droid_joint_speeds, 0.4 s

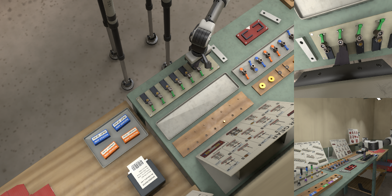R joints -82 82 91 133 -84 -95 -63, 578 95 900, -1 0 -100, 22 -97 0, 0. Torso joints 667. Base. Camera 1161 -326 2236, -36 10 -93, 40 92 -5

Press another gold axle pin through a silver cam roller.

[-0.01, -0.02, 0.05, 0.00, 0.05, 0.02, 0.01, 1.00, 0.000, 0.000, 0.000, 0.000]
